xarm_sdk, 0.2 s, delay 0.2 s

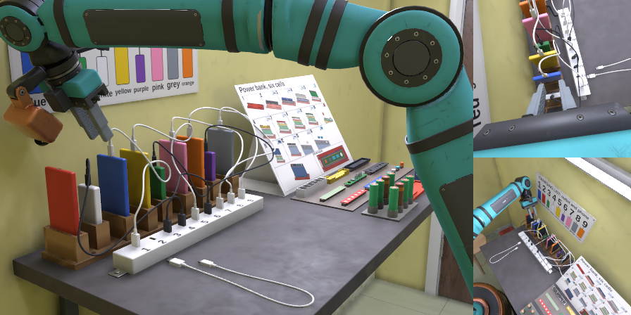R 754 325 220, 9 -49 -87, -98 -19 1, 27. Base. Camera -55 752 384, 71 -67 -23, -69 -73 -1
arm.set_servo_cartesian([754.0, 324.9, 219.6, 179.6, -29.9, -79.1])
arm.set_gripper_position(205)
base.move(0.0, 0.0, 0.0)

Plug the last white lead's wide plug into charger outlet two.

arm.set_servo_cartesian([699.7, 320.5, 220.6, 180.1, -6.3, -92.7])
arm.set_gripper_position(230)
base.move(0.0, -0.1, 0.0)
